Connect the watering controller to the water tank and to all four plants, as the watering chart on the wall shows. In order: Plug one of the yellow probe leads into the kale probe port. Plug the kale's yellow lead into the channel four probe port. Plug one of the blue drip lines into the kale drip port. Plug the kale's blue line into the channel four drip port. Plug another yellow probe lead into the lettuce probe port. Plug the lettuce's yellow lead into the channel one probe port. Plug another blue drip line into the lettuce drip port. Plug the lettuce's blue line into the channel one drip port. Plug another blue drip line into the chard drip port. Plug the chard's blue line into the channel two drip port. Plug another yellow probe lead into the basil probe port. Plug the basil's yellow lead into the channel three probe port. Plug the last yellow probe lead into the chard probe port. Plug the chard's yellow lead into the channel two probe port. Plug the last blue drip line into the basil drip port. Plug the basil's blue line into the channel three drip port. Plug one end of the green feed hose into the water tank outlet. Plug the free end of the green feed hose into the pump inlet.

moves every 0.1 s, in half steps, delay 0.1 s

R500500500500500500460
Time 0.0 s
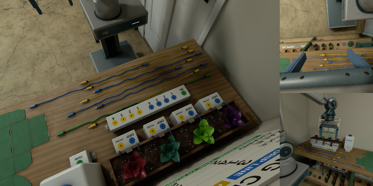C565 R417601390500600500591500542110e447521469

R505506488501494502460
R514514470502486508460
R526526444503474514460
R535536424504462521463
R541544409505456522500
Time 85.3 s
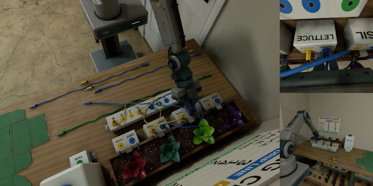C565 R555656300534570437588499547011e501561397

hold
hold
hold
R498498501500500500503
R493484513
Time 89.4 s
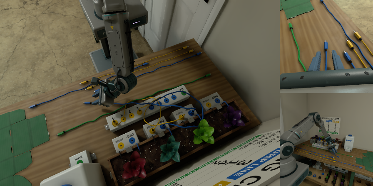C565 R442669319429571498498500600028e474565380

R458514497498504501500
R463522498500504500500
R477526498
R491524500
R500516500
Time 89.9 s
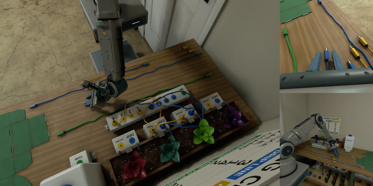C565 R434674318429571500500500600028e472568377

R500514500
hold
R500504500
R500504500500500500472
hold
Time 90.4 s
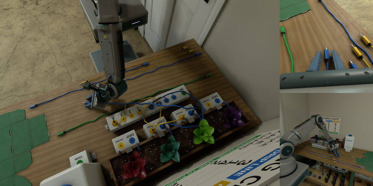C565 R434675319429570500500500600024e472569377

hold
hold
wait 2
R504484500
R511460499498502496500
R521422501491508487500
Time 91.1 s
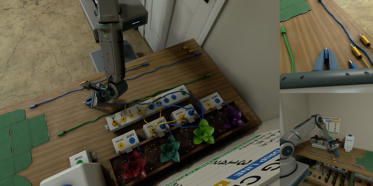C565 R435672318430571500501501600011e472567378

R526394503485516474500
R531380504480520465500
R536380504479522463500
R548386502478522462500
R564392503478522462500
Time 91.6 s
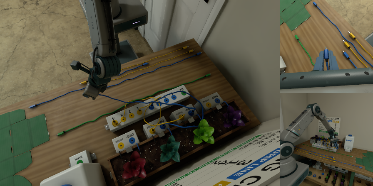C565 R444644319451587496519515597011e462545394

R583406505478524462500
R604422506478524462500
R619444505477522460500
R628462505477522460500
R631472505477522460500
